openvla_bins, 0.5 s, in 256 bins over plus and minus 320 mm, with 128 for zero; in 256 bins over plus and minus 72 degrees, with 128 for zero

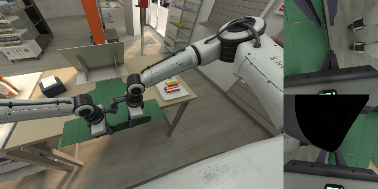R -56 146 545, -13 70 71, -31 -71 64, 30. L -163 198 550, 13 62 77, 31 71 -63, 3. Base. Head -17 48. Camera 1358, 0 -67 -74

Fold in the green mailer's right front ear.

159 116 116 125 144 144 0 128 128 128 128 128 128 0 128 128 128 128 128
